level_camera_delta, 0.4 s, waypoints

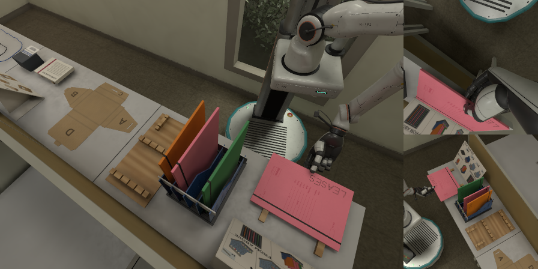R 440 854 297, -53 0 -85, 0 100 0, 10, tips 21 50 176, 34 80 178, 9 82 178, -14 57 93, -31 55 84. Base. Camera 874, -4 86 50, 100 5 0

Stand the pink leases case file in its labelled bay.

R500500500500500500494t501504499i500497500m500493500r500500499l500500500 B500501500
